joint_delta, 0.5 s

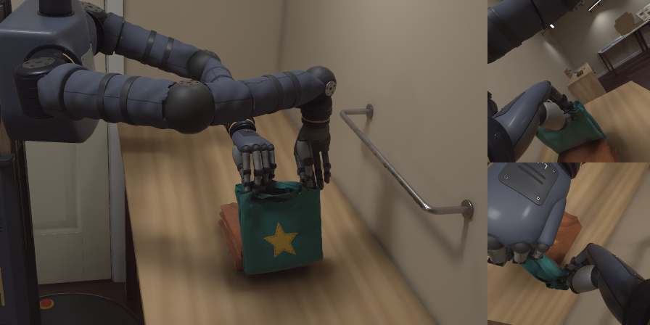R joints 98 32 -99 70 96 -86 -58, 617 -242 196, 11 -60 -79, -5 79 -61, 1, tips 15 34 125, 21 50 125, 2 51 126, -12 47 122, -28 49 109. L joints 72 5 -84 87 59 -21 16, 489 -266 198, 12 -57 -81, -24 78 -58, 1, tips 14 -36 124, 22 -52 126, 5 -52 127, -13 -47 122, -28 -49 109. Torso joints 662. Camera 378 -1441 864, 7 89 -46, 100 -4 7

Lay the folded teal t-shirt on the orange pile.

R491454488523466501567499t507547472i497473485m503487492r500500500l500500500 L458571508569469524498499t507455473i496528485m500515492r500500500l500500500
